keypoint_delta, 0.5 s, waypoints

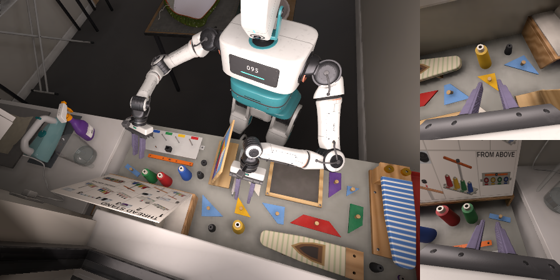R -477 901 425, -29 80 -53, -86 2 51, 30. L 3 936 209, -17 86 -49, -94 0 34, 42. Base. Camera 1013, -13 88 46, 99 14 0

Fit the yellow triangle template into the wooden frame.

R465530480468507520482504538 L501500500499499500498500500 B500500500
